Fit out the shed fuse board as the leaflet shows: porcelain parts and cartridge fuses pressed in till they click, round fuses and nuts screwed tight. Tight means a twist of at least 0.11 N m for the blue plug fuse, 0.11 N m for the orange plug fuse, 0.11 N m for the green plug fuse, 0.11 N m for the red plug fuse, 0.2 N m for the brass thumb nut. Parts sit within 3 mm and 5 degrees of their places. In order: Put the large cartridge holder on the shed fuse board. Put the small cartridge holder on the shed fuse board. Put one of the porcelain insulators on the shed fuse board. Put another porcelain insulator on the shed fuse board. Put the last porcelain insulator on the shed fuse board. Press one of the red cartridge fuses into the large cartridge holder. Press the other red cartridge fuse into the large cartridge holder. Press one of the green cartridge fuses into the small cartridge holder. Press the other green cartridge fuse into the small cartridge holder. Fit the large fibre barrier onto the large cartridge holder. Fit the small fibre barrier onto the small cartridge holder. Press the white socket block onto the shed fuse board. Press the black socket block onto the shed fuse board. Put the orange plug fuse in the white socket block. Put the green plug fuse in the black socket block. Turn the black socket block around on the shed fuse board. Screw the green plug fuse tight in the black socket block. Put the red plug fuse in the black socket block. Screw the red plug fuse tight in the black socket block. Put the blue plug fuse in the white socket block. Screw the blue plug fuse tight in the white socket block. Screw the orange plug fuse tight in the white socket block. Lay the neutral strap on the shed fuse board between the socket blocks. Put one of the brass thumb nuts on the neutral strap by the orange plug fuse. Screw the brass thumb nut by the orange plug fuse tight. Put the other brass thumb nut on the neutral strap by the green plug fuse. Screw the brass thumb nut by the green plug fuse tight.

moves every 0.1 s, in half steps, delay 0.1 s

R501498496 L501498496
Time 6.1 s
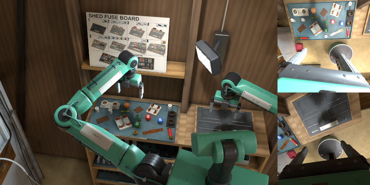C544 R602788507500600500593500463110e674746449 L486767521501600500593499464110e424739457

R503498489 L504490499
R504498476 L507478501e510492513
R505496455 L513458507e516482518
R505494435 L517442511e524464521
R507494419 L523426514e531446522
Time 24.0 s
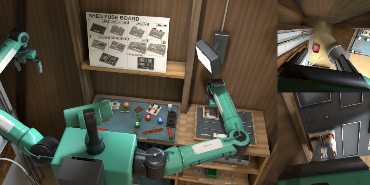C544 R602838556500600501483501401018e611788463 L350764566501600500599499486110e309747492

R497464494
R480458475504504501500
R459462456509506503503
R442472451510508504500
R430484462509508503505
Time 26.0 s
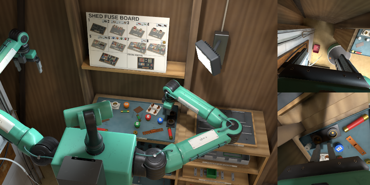C544 R538831552499599513460512409023e604786479 L350764566501600500599499486110e309747492

R431500527510506501500
R434506530511508503500
R441512529511508503500e466500548
R453518524507506501500
R470516519506504500500
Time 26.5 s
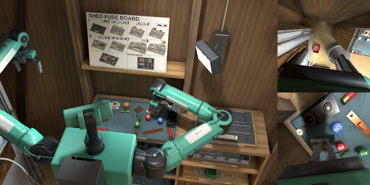C544 R520833560499598521453518414023e596786493 L350764566501600500599499486110e309747492

R487512510
hold
hold
R503498497500500500500
R501498499
R503498506504500501500
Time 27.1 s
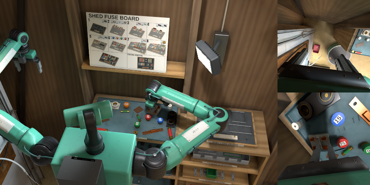C544 R516836563499597523452520415023e593787496 L350764566501600500599499486110e308747492

R503500514
R507510518493500501500
R510520521480500503500
R510520515473502502500
R507512507473502499500
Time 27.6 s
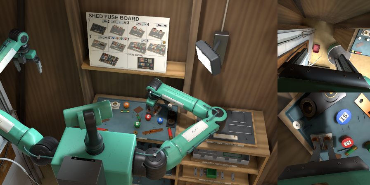C544 R518838567498598518451515414023e592788498 L350764566501600500599499486110e308747492

R503506500477500497500
R501504499483500497500
R503510497490500499500
R503514497
hold
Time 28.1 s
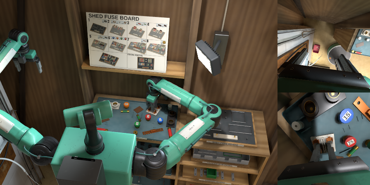C544 R518841568499600500451500413023e587789504 L350764566501600500599499486110e308747492

R501502499500500500500
hold
R500498497500500500477
R500498497
hold
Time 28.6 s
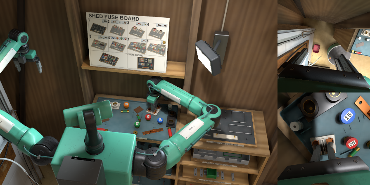C544 R518842568499600500451499413011e587789504 L350764566501600500599499486110e308747492

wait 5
R503498497
hold
hold
hold
R501484499
R501472499503500500500
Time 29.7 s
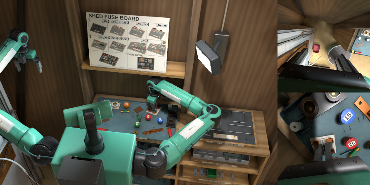C544 R519842568499600500451499413009e587789504 L350764566501600500599499486110e308747492

R500474492508500497500
R500482483518500493500
R504482476530498490500
R511474472535496490500
R534466469525494491500
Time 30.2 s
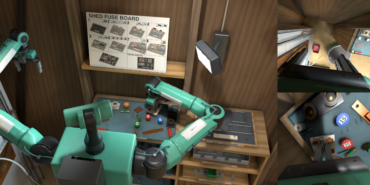C544 R519837564505599516452516414009e590787500 L350764566501600500599499486110e308747492

R556464471510494496500
R568472471499494501500e539486440
R569482470492494503500 Le503498503
R569490467490494501500e535498442
R569492467492494503500
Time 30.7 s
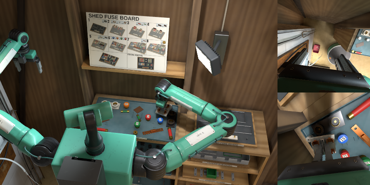C544 R534830557505598521457521412009e600783486 L350764566501600500599499486110e309748492

R568500466492496503500
R568494468492496503500
R569494470493494501500
R571492471494494500500
R572492476494496500500
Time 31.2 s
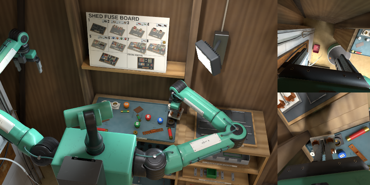C544 R552829549502599514462514409009e608785470 L350764566501600500599499486110e309747492

R571492480493496501500
R572492484493494501500
R573490485494494500500e510498465
R579490488494494500500e507496470
R583490490492494500500e506494475
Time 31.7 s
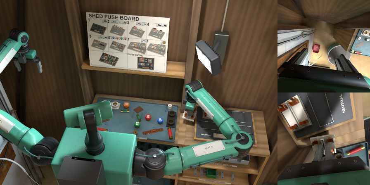C544 R571828545500600509466508406009e612786458 L350764566501600500599499486110e309747492

R582492494
R579490497494496500500
R581490498494494500500
R586492498494494500500
R600492501497494500500
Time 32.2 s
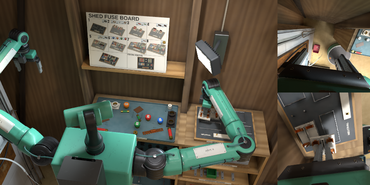C544 R593826544499600503471502404009e613785453 L350764566501600500599499486110e309747492

R616490502497492500500
R626490504497492500500
R626492504499492499500
R620500506500492497500e494494523
R609508509500492497500e493494533
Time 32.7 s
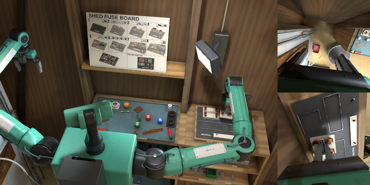C544 R624825545498600500477500403009e613785453 L350764566501600500599500486110e309747492

R588522511500492497500e492498537
R565536511500494497500
R538536513501496499500
R517528511501496499500
R504516507
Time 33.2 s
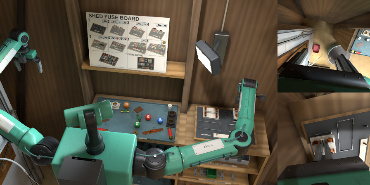C544 R642833549499600500483500402009e611786460 L350764566501600500599500486110e309747492

R500504500
hold
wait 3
R497496500
R496494499
hold
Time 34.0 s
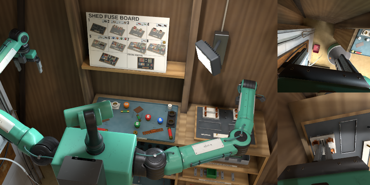C544 R643834549499600500484500401009e611786461 L350764566501600500599500486110e309747492

hold
hold
R499504501
R499510501
R499512501
R499510499
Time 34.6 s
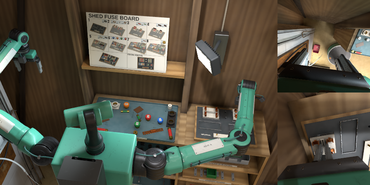C544 R642835550499600500483500401009e611787462 L350764566501600500599500486110e309747492

R497514497
R497518497
R499522499
R499530499
R499530499
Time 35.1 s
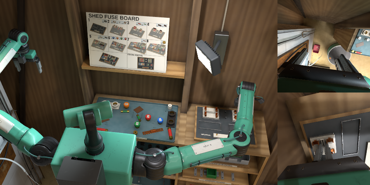C544 R642838550500600501483501401009e611787462 L350764565501600501599499486110e309747492

R499528499
R500516497
R500504497
R500500497
hold
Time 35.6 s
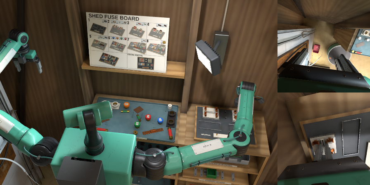C544 R642838550500600501483501401009e611788462 L350764566501600500599499486110e309747492

hold
R499500499
R499496499500500500500
hold
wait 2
R500498497500500500510
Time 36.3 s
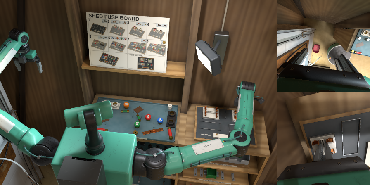C544 R642838550500600500483500401009e611788462 L350764566501600500599500486110e309747492

R500498497500500500509
hold
R499498499
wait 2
R499496499
R499482499
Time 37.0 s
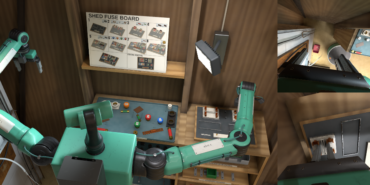C544 R642838550500600500483500401018e611787462 L350764566501600500599500486110e309747492

R496462499501500501510
R472450497501494501500
R439448493501486501514
R404462492501480501500
R380482491501478501500
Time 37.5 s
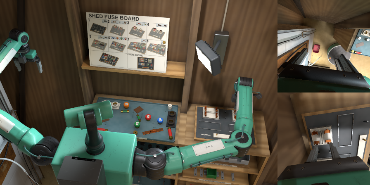C544 R634828549499600501490501401038e611786459 L350764566501600500599500486110e309747492

R368498491501476501500
R364504489504476501500
R364508489506478503500
R364508489506478503500e500500497
R363508491506478503500e497496511
